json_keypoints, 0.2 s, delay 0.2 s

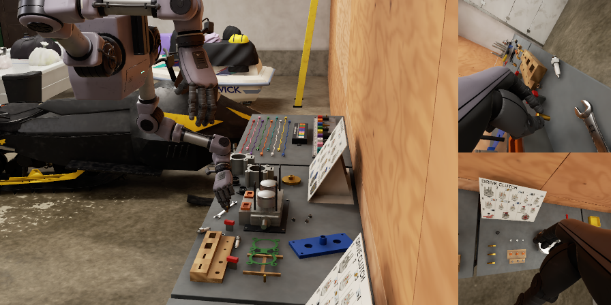R 377 -456 1452, -40 23 -89, 71 -54 -46, 96, tips 15 -12 123, 26 105 124, 5 106 125, -16 106 122, -40 102 103. L 327 232 863, 37 -21 -91, 15 98 -16, 0, tips 15 -37 124, 21 -55 126, 5 -44 66, -12 -41 59, -27 -39 54. Base. Camera 656 -1618 1753, -16 93 -33, 99 16 -2
{"right": {"points": [424.3, -483.9, 1558.3, 335.5, -424.9, 1478.3, 417.6, -487.3, 1425.2], "thumb": [15.1, -12.1, 123.1], "index": [25.9, 105.4, 124.4], "middle": [5.0, 106.3, 125.3], "ring": [-16.1, 106.2, 121.7], "little": [-39.7, 102.0, 103.2]}, "left": {"points": [283.0, 256.5, 972.0, 328.5, 241.5, 861.5, 325.4, 221.9, 864.7], "thumb": [14.7, -36.9, 123.9], "index": [21.1, -54.7, 126.0], "middle": [5.0, -43.8, 66.0], "ring": [-11.6, -41.4, 58.7], "little": [-27.4, -38.6, 53.6]}, "base": [0.0, 0.0, 0.000]}

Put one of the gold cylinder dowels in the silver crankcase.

{"right": {"points": [424.3, -483.8, 1558.2, 335.5, -424.8, 1478.2, 417.7, -487.2, 1425.1], "thumb": [15.0, -12.0, 123.1]}, "left": {"points": [298.8, 263.7, 995.2, 344.1, 248.0, 884.7, 340.7, 228.5, 887.9], "thumb": [16.2, -41.4, 122.7], "index": [20.0, -49.4, 124.2], "middle": [5.0, -43.9, 66.4], "ring": [-11.5, -41.5, 58.7], "little": [-27.1, -38.1, 54.0]}}
